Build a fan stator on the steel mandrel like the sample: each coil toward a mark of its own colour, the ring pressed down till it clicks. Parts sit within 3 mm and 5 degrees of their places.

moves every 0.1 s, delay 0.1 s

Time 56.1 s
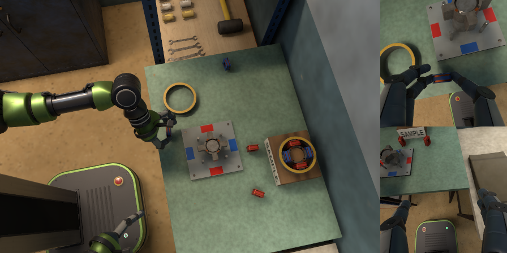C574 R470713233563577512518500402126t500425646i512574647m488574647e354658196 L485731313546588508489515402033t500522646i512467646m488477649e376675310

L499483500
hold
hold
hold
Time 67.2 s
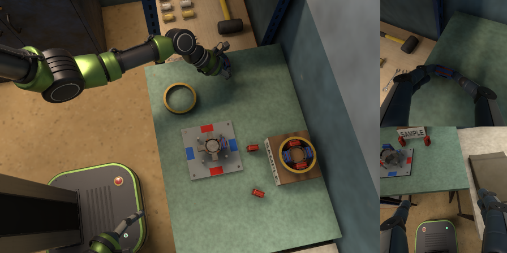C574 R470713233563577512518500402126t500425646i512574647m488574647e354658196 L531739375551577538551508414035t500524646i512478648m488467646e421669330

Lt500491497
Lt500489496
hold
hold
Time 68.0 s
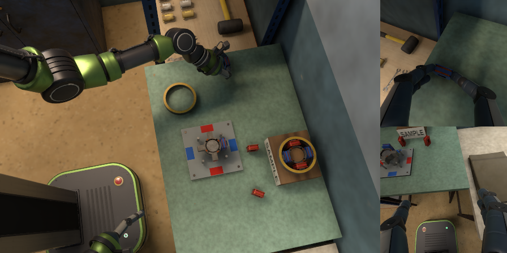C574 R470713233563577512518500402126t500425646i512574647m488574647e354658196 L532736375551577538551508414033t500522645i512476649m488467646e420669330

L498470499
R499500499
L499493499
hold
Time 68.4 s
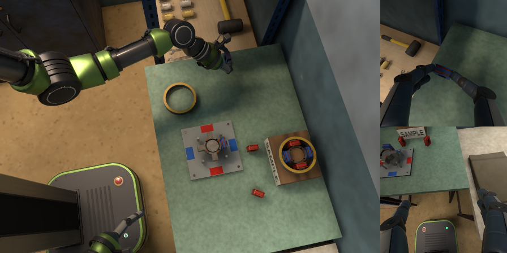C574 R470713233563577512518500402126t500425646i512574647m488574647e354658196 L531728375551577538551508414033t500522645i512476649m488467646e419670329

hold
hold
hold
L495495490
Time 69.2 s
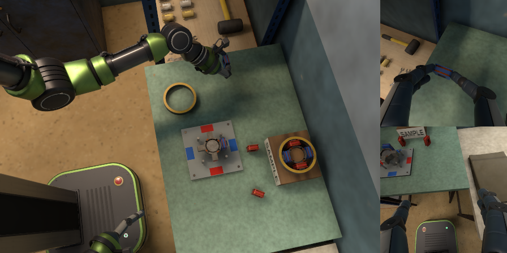C574 R470713233563577512518500402126t500425646i512574647m488574647e354658196 L528725366551577538551508414033t500522645i512476649m488467646e412673324

L474482436501501499500
L474483434
L474484434
L474485434500501500500
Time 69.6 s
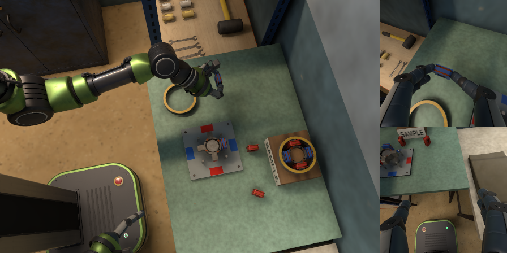C574 R470713233563577512518500402126t500425646i512574647m488574647e354658196 L520719345552576538550509414033t500522645i512476649m488467646e399676316

L473487434
L473490433501501500500
L473494433
L473499433501501499500
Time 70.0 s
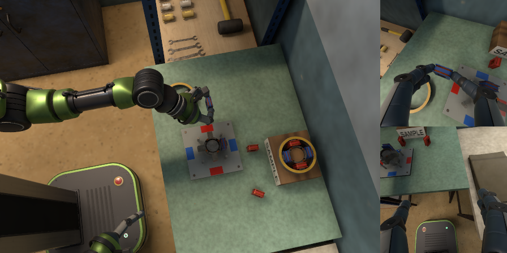C574 R470713233563577512518500402126t500425646i512574647m488574647e354658196 L512716324552576539549510414033t500522645i512476649m488467646e388676313

L473505434
L475514439500502499500
L478523446
L484530460
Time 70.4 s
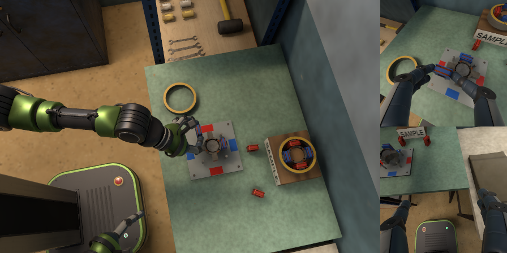C574 R470713233563577512518500402126t500425646i512574647m488574647e354658196 L504719304553575539549510413033t500522645i512476649m488467646e381676314

L489533473
L494529486
L497523494
L499514498
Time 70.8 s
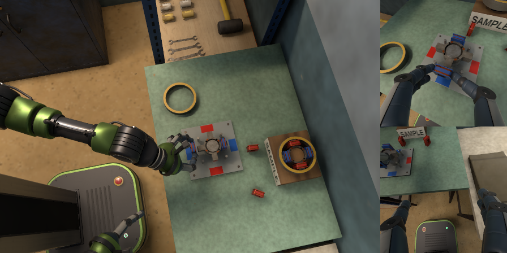C574 R470713233563577512518500402126t500425646i512574647m488574647e354658196 L501729297553575538548510413033t500521645i512476649m488467646e381676315

hold
hold
hold
hold
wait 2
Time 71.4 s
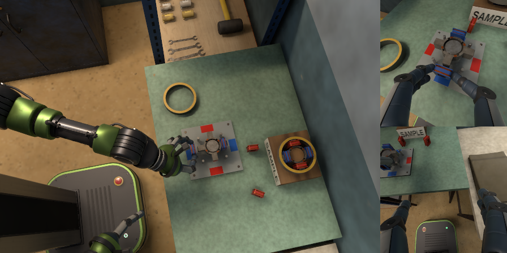C574 R470713233563577512518500402126t500425646i512574647m488574647e354658196 L501731297554576538548510413033t500521645i512476649m488467646e381676315

L500500500
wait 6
L500500501500501500500
L501501501
L503502502
L504501501
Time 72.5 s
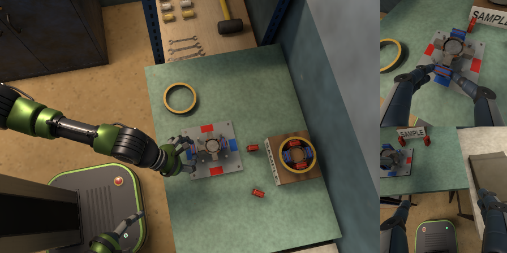C574 R470713233563577512518500402126t500425646i512574647m488574647e354658196 L502731297554576537547510412033t500521645i512476649m488467646e381676315

L506500501
L506499501
L507499502
L506499502
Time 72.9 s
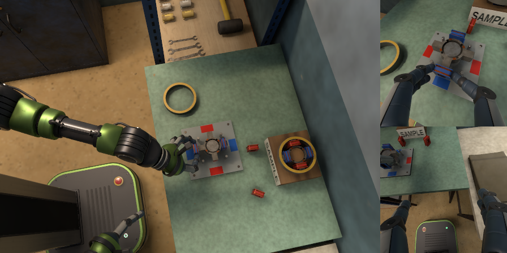C574 R470713233563577512518500402126t500425646i512574647m488574647e354658196 L504731298554576537547510412033t500521645i512476649m488467646e383676314

L507500502
L507500501
L507500501
L507499501
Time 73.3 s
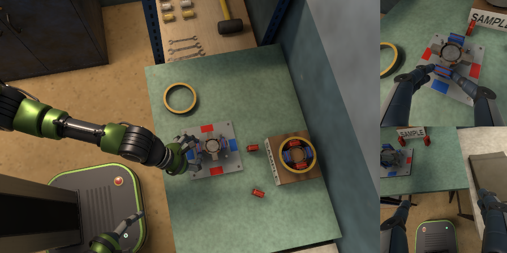C574 R470713233563577512518500402126t500425646i512574647m488574647e354658196 L506731298554576537547510412033t500521645i512476649m488467646e385676314

L505499501
L504499501
hold
hold
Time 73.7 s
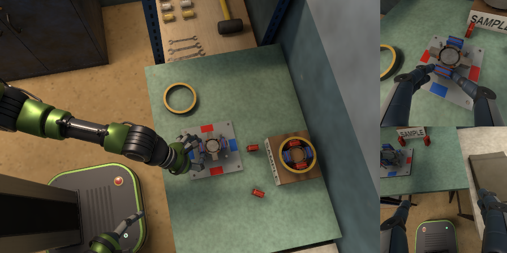C574 R470713233563577512518500402126t500425646i512574647m488574647e354658196 L508731298554576537547510412033t500521645i512476649m488467646e386676313

hold
Lt500501501i500509498
Lt500501500i500503499
Li500499500m500499500
Lt500500499i500497500m500497500
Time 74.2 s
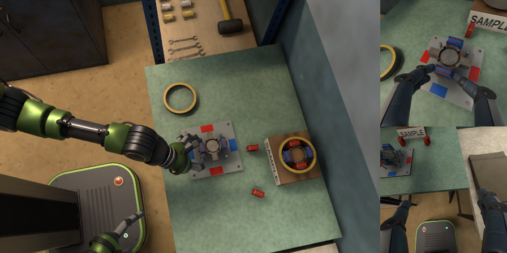C574 R470713233563577512518500402126t500425646i512574647m488574647e354658196 L508731298554576537547510412035t500524646i512476649m488467646e387676313

Lt500502500i500496500m500496500
Lt500504500i500495500m500495500
Lt500510500i500489498m500493500
Li500492498m500497500
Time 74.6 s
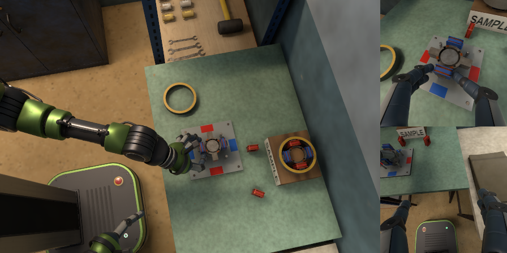C574 R470713233563577512518500402126t500425646i512574647m488574647e354658196 L508731298554576537547510412042t500526645i512471649m488463646e387676313

Lt500506500i500496498m500501500
L500495500i500500499m500504500
L500483500m500506500
L502470501499499501500
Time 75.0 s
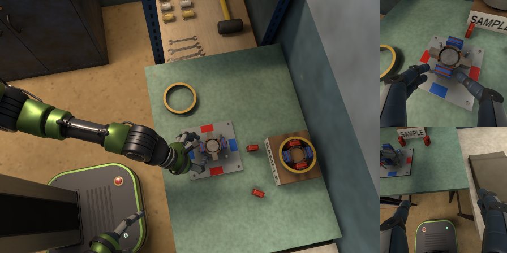C574 R470713233563577512518500402126t500425646i512574647m488574647e354658196 L508730298554576537547510412053t500534645i512466647m488463646e387676313

L507461501495497502500
L513461502490494503500
L520469503485491504500
L524479504481489505500m500501500
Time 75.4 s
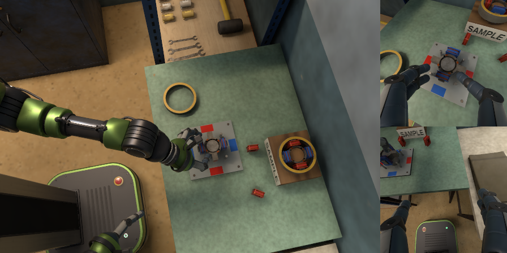C574 R470713233563577512518500402126t500425646i512574647m488574647e354658196 L510719299551579534550505414051t500534645i512466647m488466646e390676313

L527487504480488505500
L527492504479488505500
L527495504479487505500
L527497505479487506500
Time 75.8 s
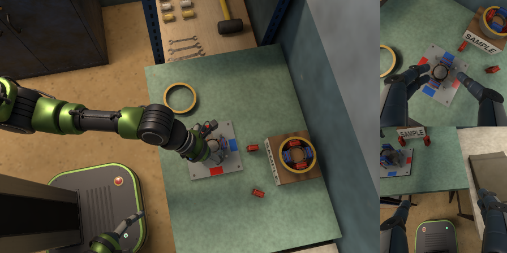C574 R470713233563577512518500402126t500425646i512574647m488574647e354658196 L519715300542588522561490422051t500534645i512466647m488467646e400675312

L527498505480488506500
L527499505480488505500
L526501505480488505500
L526502504479487505500
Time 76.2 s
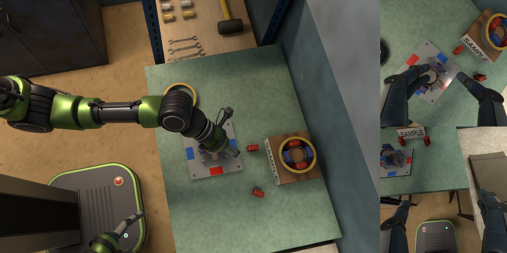C574 R470713233563577512518500402126t500425646i512574647m488574647e354658196 L528715301534594506572478435051t500534645i512466647m488467646e411674312

L526503504479487505500
L526504504479488505500
L526505505480488505500
L526507505480488505500
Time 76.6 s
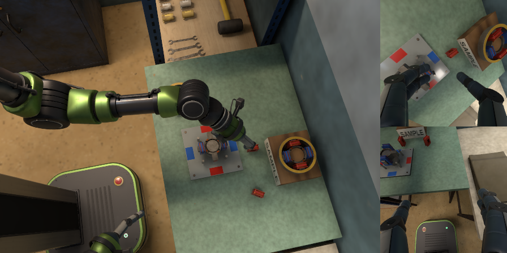C574 R470713233563577512518500402126t500425646i512574647m488574647e354658196 L536717301529595488582469452051t500534645i512466647m488467646e420671314

L526509505480487505500
L525511504480488505500
L524514504481488504500
L521515503483490504500
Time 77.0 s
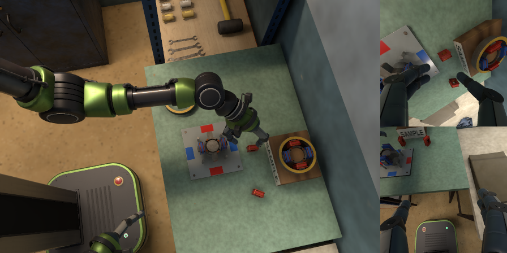C574 R470713233563577512518500402126t500425646i512574647m488574647e354658196 L544719303526593473589466469051t500534645i512466647m488467646e428668316

L516516503487492503500
L511514502491494502500
L506513502494496501500
L503510501
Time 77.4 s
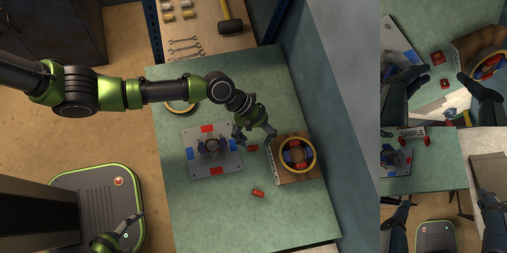C574 R470713233563577512518500402126t500425646i512574647m488574647e354658196 L550725303526588460593466484051t500534645i512466647m488467646e436663318

hold
hold
hold
hold
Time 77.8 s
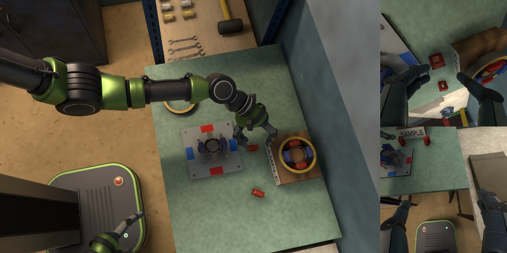C574 R470713233563577512518500402126t500425646i512574647m488574647e354658196 L551727303526587459593465486051t500534645i512466647m488467646e437663319

hold
hold
hold
L498499499
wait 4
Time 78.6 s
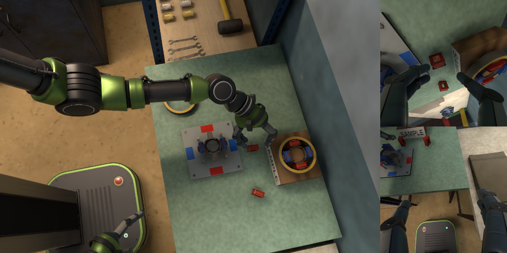C574 R470713233563577512518500402126t500425646i512574647m488574647e354658196 L551727303526587459593465486051t500534645i512466647m488467646e437663319

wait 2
L499510501t500499500i500501499
L499520501t500494499i500506499m500505500
L498527501t500497500i500504500m500503500
L499526501t500495500i500504500m500504500
L499520501t500488497i500510498m500510498
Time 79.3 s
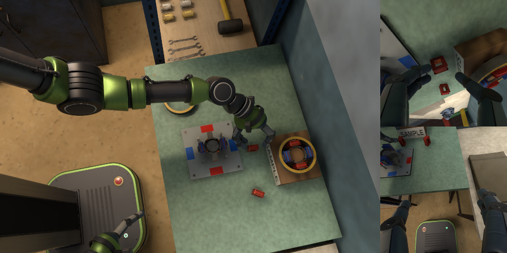C574 R470713233563577512518500402126t500425646i512574647m488574647e354658196 L551733303526587459593466486043t500530645i512470646m488470646e439661319

L499514501t500497500i500503500m500503500
L498508500t500504501i500498501m500499501
Lt500508502i500495501m500496501
Lt500505501
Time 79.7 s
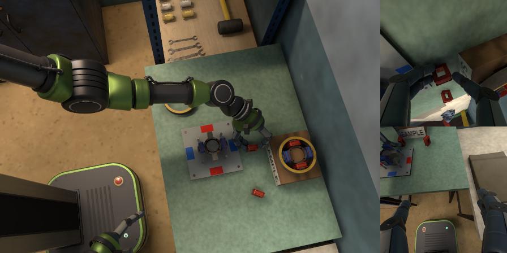C574 R470713233563577512518500402126t500425646i512574647m488574647e354658196 L550738304526587459593466486038t500528645i512473647m488473647e441660319

L500499500500501500500t500501500
hold
hold
hold
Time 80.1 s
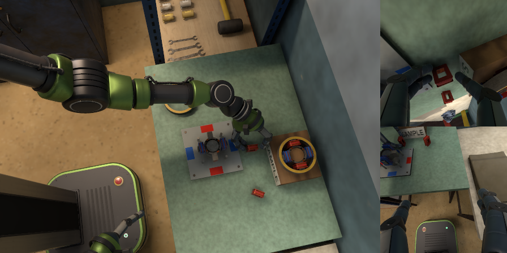C574 R470713233563577512518500402126t500425646i512574647m488574647e354658196 L551738304526587459593466485043t500530645i512471647m488471647e442659320

hold
Lt500492500m500506502
Lm500508501
Lm500509500
Lt500497500m500511498
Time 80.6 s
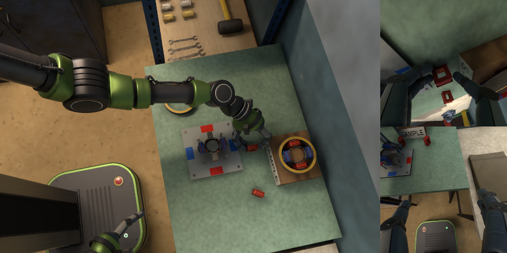C574 R470713233563577512518500402126t500425646i512574647m488574647e354658196 L551738304526587459593466485035t500524645i512471647m488475648e442659320

Lt500495500m500512498
Lt500493500
Lt500490499
Lt500489497
Lt500488496
Lt500487494
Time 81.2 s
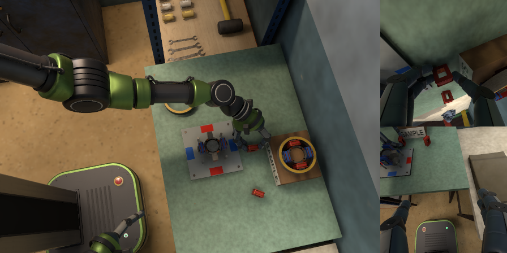C574 R470713233563577512518500402126t500425646i512574647m488574647e354658196 L551738304526587458593466485033t500523646i512471647m488476649e442659320

hold
hold
hold
hold
